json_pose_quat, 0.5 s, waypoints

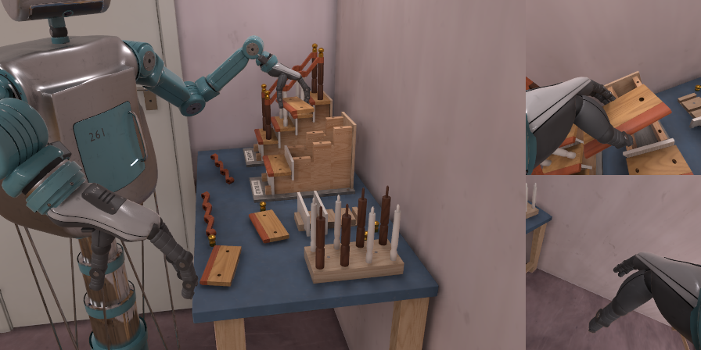R 548 -459 1257, 5 2 -100, 97 26 6, 96, tips 15 -12 123, 21 106 124, 4 106 125. L 380 589 1178, 22 -21 -95, -76 -65 -3, 73, tips 14 -2 125, 21 -90 126, 4 -91 125. Base. Camera 863 -806 1597, -36 83 -42, 92 38 -4
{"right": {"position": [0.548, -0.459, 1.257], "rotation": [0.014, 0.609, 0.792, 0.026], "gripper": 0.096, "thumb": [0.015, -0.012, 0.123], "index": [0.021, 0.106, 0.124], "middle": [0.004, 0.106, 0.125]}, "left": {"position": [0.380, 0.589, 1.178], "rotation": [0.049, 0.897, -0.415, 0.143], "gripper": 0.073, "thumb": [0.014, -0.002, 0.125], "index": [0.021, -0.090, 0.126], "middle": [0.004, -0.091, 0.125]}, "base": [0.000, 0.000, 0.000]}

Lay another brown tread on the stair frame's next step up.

{"left": {"position": [0.390, 0.572, 1.075], "rotation": [0.064, 0.853, -0.500, 0.136], "gripper": 0.058, "thumb": [0.015, -0.027, 0.124], "index": [0.021, -0.073, 0.125], "middle": [0.004, -0.082, 0.125]}}
